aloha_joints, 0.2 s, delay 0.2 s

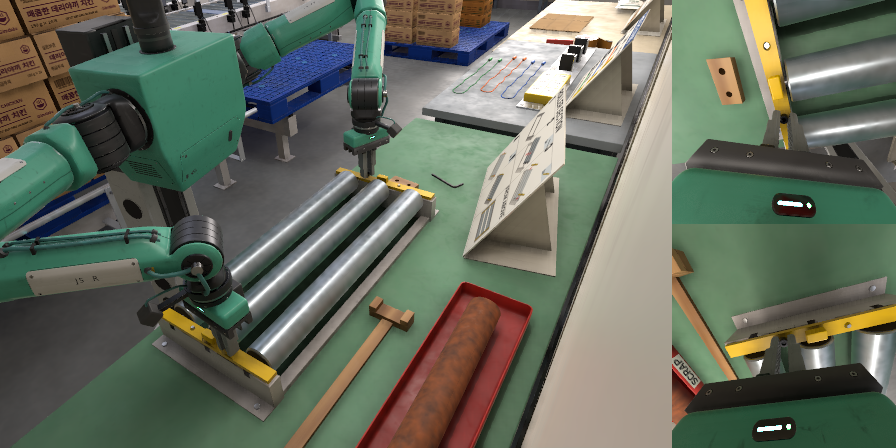R joints 99 80 -104 118 89 -85 -38, 465 -433 928, 0 0 -100, -97 25 0, 11. L joints -64 141 54 121 99 -64 41, 482 173 927, 0 0 -100, -54 -84 0, 12. Torso joints 602. Base. Camera 856 -779 1517, -36 72 -59, 91 41 -6
[-1.115, 2.457, 0.951, 2.108, 1.725, -1.123, 0.712, 0.11, 1.724, 1.398, -1.807, 2.059, 1.549, -1.484, -0.660, 0.10, 0.602, 0.000, 0.000, 0.000]

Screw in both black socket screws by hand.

[-1.103, 2.465, 0.935, 2.108, 1.726, -1.113, -0.270, 0.00, 1.724, 1.401, -1.807, 2.056, 1.554, -1.481, 0.315, 0.00, 0.602, 0.000, 0.000, 0.000]
